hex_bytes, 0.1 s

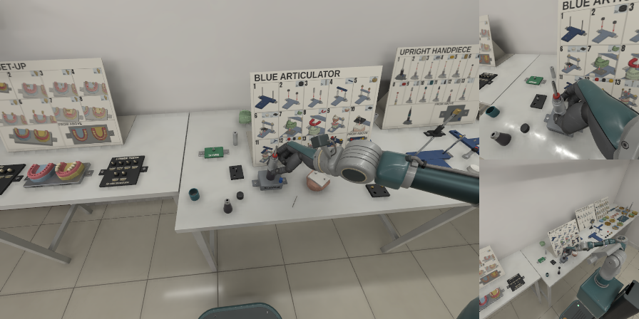R 95 434 348, -68 73 -6, -9 0 100, 6, tips 11 35 122, 17 68 126, 7 45 63, -10 42 56, -22 42 51. Base. Head -6 49. Camera 519, 0 75 66, 100 0 0

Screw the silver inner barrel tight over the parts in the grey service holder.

80180A809800800800FFF80E7FD807800800800800800800800800800800800800804801803800800
